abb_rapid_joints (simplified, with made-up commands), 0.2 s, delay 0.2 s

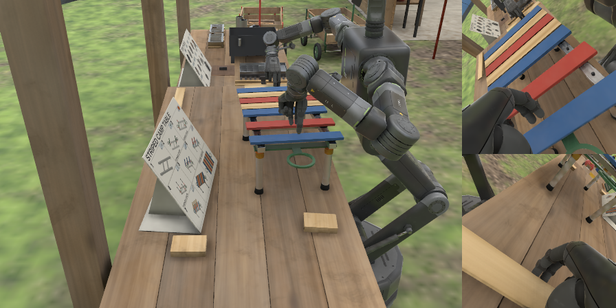R joints 20 90 -38 83 131 -79 -110, 301 -500 857, 0 2 -100, -3 100 2, 40, tips 15 18 124, 24 73 125, 6 74 125, -10 42 57, -22 41 52. L joints 43 80 -13 113 119 -99 -48, 314 349 1068, 0 10 -99, -9 99 10, 58, tips 15 -10 124, 24 -83 125, 6 -84 125, -10 -40 66, -22 -39 60. Torso joints 283. Base. Camera 507 1628 1717, 1 -86 -51, -100 0 -1
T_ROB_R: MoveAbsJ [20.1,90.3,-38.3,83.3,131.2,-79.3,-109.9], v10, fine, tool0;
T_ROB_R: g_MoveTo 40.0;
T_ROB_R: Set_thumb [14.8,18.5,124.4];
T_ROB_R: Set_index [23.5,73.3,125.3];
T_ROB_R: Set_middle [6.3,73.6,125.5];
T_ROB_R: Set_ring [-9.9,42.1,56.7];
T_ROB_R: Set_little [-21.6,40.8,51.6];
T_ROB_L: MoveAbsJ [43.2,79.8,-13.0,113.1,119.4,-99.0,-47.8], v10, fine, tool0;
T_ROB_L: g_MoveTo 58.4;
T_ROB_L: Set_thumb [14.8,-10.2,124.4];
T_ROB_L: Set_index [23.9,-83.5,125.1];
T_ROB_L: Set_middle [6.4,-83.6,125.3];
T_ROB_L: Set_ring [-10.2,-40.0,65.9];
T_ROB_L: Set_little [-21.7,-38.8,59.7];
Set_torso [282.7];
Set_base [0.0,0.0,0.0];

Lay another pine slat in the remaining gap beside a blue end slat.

T_ROB_R: MoveAbsJ [20.0,90.3,-38.3,83.2,131.3,-79.3,-110.0], v30, fine, tool0;
T_ROB_R: g_MoveTo 25.0;
T_ROB_R: Set_thumb [15.9,36.5,121.2];
T_ROB_R: Set_index [22.5,64.8,124.3];
T_ROB_R: Set_middle [6.1,64.9,123.2];
T_ROB_R: Set_ring [-9.9,43.1,55.7];
T_ROB_R: Set_little [-21.6,41.7,50.7];
T_ROB_L: MoveAbsJ [43.3,79.7,-13.0,113.2,119.4,-99.0,-47.7], v30, fine, tool0;
T_ROB_L: g_MoveTo 58.8;
T_ROB_L: Set_thumb [14.7,-10.3,124.4];
T_ROB_L: Set_index [23.9,-83.6,125.0];
T_ROB_L: Set_middle [6.4,-83.7,125.1];
T_ROB_L: Set_ring [-10.3,-40.0,65.8];
T_ROB_L: Set_little [-21.5,-38.8,59.8];
Set_base [-0.6,-2.7,1.0];
